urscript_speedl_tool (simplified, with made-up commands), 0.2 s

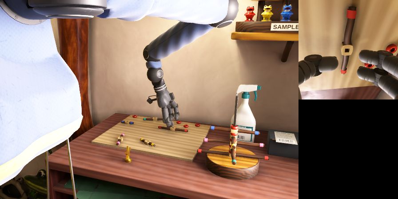R 116 470 1278, 34 94 9, 28 -19 94, 31, tips 0 -27 159, 15 26 160, -15 26 160. Base. Camera 524, 0 27 96, 100 0 0

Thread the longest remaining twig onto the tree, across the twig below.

speedl(in_tool([0.017, 0.002, 0.048, 0.03, -0.03, 0.11]), a=5)
rq_move(203)
set_thumb([0.000, 0.000, 0.000])
set_index([0.000, 0.000, 0.000])
set_middle([0.000, 0.000, 0.000])
set_base([0.000, 0.000, 0.00])
